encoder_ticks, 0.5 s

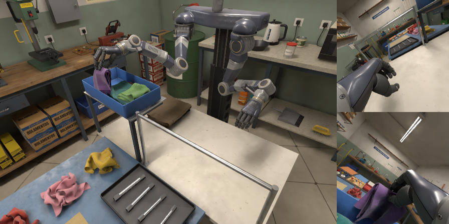R joints -31 67 47 79 -8 -48 -37, 747 -152 477, 74 6 -67, 67 6 74, 6, tips 12 30 125, 23 51 126, 2 51 128, -13 48 122, -28 49 109. L joints 84 -7 -11 118 54 -91 -53, 326 386 173, 35 -14 -93, -93 -12 -34, 23, tips 15 -28 125, 21 -66 125, 4 -66 125, -12 -67 121, -28 -69 109. Torso joints 652. Base. Camera 1131 719 845, -55 -60 -58, -71 70 -5
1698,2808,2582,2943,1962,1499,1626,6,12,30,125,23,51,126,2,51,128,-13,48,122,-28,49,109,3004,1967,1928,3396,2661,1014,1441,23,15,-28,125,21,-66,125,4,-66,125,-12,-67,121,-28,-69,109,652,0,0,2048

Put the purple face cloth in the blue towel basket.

1698,2848,2586,2925,1917,1499,1642,0,18,62,113,19,33,118,5,39,121,-12,44,120,-28,49,109,3004,1966,1928,3395,2661,1014,1441,24,15,-28,125,21,-66,126,4,-67,126,-12,-67,121,-27,-69,109,652,0,0,2048
